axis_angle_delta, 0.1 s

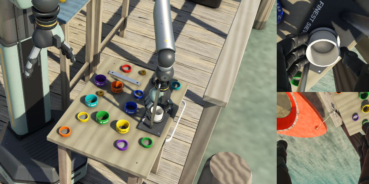R 497 -245 522, 0 0 -100, 0 100 0, 126, tips 0 -75 145, 23 74 147, 0 74 147, -23 74 147. L 583 246 55, 0 1 -100, 57 82 1, 54, tips 0 37 145, 23 -32 147, 0 -35 147, -23 -31 146. Base. Camera 1297 -751 1334, -46 55 -70, 69 72 11

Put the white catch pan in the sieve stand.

right rotation: 0.00 -0.99 -0.10 0.1
left position: 0.1 0.0 -0.7; rotation: -0.08 -0.98 0.16 0.1; gripper: 3.9; thumb: 0.0 -0.2 0.0; index: 0.0 0.0 0.0; middle: 0.0 0.4 0.0; ring: 0.0 0.0 0.0
base: 0.0 0.0 0.0
